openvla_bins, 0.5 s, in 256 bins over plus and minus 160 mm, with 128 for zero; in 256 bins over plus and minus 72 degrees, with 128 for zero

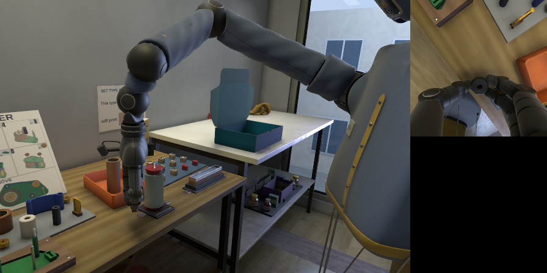R -187 167 747, -6 97 24, -29 -25 92, 25, tips 0 -25 175, 15 24 178, -15 23 177. Camera 438, 5 -97 -25

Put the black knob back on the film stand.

149 47 161 128 115 125 17 128 128 128 128 128 128 128 128 128
